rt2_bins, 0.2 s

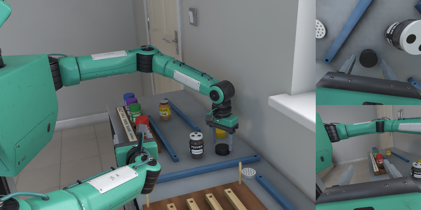R 444 19 200, -37 93 -1, 93 37 -1, 84. L 715 260 38, 1 1 -100, -80 60 0, 70. Base. Camera 698 -781 639, -19 91 -38, 98 17 -9

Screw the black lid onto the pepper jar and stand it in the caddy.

0 128 128 128 128 128 128 60 128 129 120 128 128 128 92 128 128 128
